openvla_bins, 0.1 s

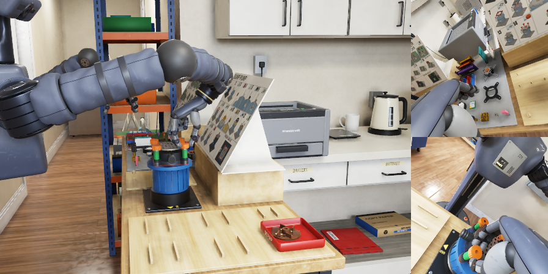R -61 16 1187, -2 98 19, -99 1 -16, 18, tips 14 29 124, 24 63 126, 6 62 125, -10 40 62, -21 40 55. L -318 -99 1527, 1 98 20, -85 12 -52, 96, tips 15 12 123, 21 -106 124, 4 -106 125, -13 -107 122, -28 -104 102. Base. Camera 446, -1 -98 -20

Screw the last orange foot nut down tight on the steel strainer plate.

129 128 127 128 171 136 9 128 128 128 128 128 128 128 128 128 128 128 127 128 128 128 128 128 128 128 128 128 255 128 128 128 128 128 128 128 128 128 128 128 128 128 128 128 128 128 128
